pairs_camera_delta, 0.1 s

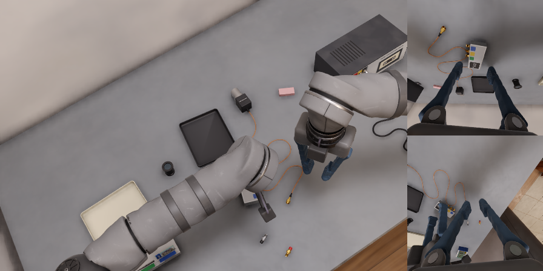R 237 68 916, 14 51 85, 89 32 -33, 22. L 94 90 1006, 6 16 99, -97 24 2, 64. Camera 967, -14 -51 -85

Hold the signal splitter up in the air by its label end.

R: position x=+0 y=+0 z=+0 rotation rx=+0.0 ry=-0.1 rz=+0.0 | L: position x=+1 y=+1 z=+4 rotation rx=-0.1 ry=+0.0 rz=+0.0
